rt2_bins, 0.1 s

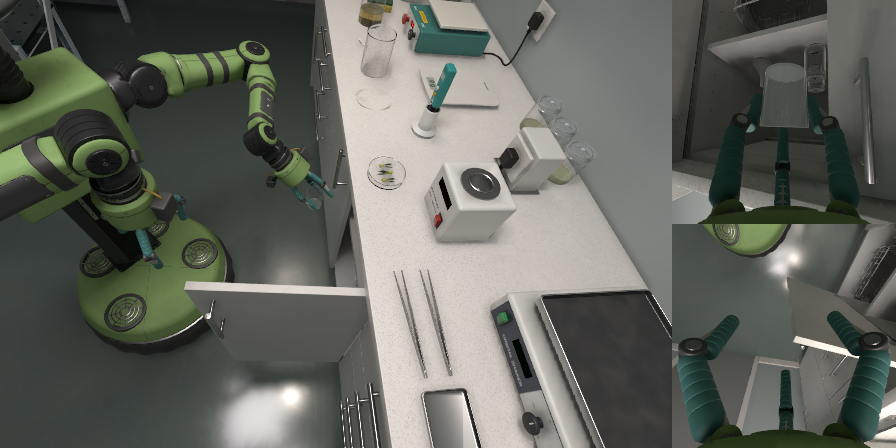R 413 3 960, 0 0 -100, 0 100 0, 102. L 478 402 761, 66 31 -69, -68 63 -37, 54. Camera 798 -64 1514, -26 48 -84, 76 63 12

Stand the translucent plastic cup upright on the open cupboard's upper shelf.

0 128 128 128 128 128 128 0 139 132 118 128 128 131 125
